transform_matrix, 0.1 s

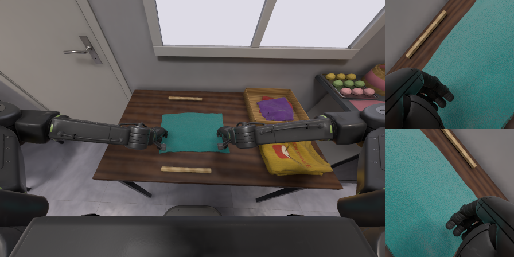R 435 -137 814, -2 -1 -100, 97 23 -2, 54, tips 12 6 104, 18 73 105, 3 72 105, -11 73 102, -23 74 91. L 431 144 813, -3 1 -100, -97 23 3, 54, tips 12 -6 105, 17 -73 105, 3 -73 105, -10 -73 102, -23 -75 92. Base. Head 0 54. Camera 127 0 1339, 59 0 -81, 0 -100 0
right matrix: -0.232 0.972 -0.023 0.435 0.973 0.232 -0.009 -0.137 -0.003 -0.024 -1.000 0.814; gripper: 0.054; thumb: 0.012 0.006 0.104; index: 0.018 0.073 0.105; middle: 0.003 0.072 0.105; ring: -0.011 0.073 0.102; little: -0.023 0.074 0.091
left matrix: -0.230 -0.973 -0.026 0.431 -0.973 0.230 0.015 0.144 -0.008 0.028 -1.000 0.813; gripper: 0.054; thumb: 0.012 -0.006 0.105; index: 0.017 -0.073 0.105; middle: 0.003 -0.073 0.105; ring: -0.010 -0.073 0.102; little: -0.023 -0.075 0.092
base: 0.000 0.000 0.000
head: 0.002 0.941

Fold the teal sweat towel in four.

right matrix: -0.211 0.977 -0.002 0.435 0.977 0.211 -0.001 -0.140 -0.001 -0.002 -1.000 0.820; index: 0.017 0.073 0.105; middle: 0.003 0.073 0.105
left matrix: -0.211 -0.977 -0.006 0.434 -0.977 0.211 0.010 0.146 -0.008 0.008 -1.000 0.819; thumb: 0.012 -0.006 0.104; index: 0.018 -0.072 0.106
head: 0.004 0.940
